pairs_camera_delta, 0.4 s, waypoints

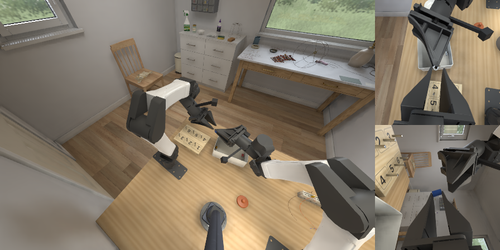R 149 34 616, -63 -62 47, -12 -52 -85, 18. L 122 4 598, 62 70 36, -60 72 -36, 21. Camera 642, 0 -65 -76

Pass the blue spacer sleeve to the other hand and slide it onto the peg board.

R: position x=+1 y=+0 z=+1 rotation rx=-0.3 ry=+0.2 rz=+0.2 grip=-10 | L: position x=+12 y=+22 z=+26 rotation rx=-1.2 ry=+5.8 rz=+6.4
